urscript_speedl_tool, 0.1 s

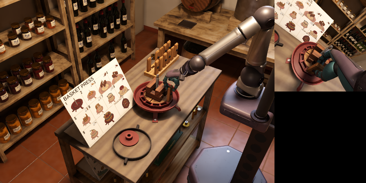R 182 950 1144, -4 100 3, -82 -4 56, 23, tips 15 28 125, 23 66 126, 6 66 125, -10 41 64, -22 40 57. Base. Camera 1119, 0 65 76, 100 0 0

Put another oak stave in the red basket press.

speedl(in_tool([-0.161, 0.052, -0.141, 0.00, 0.00, 0.00]), a=5)
rq_move(177)
set_thumb([0.000, 0.000, 0.000])
set_index([0.000, 0.000, 0.000])
set_middle([0.000, 0.000, 0.000])
set_ring([0.000, 0.000, 0.000])
set_little([0.000, 0.000, 0.000])
set_base([0.000, 0.000, 0.00])
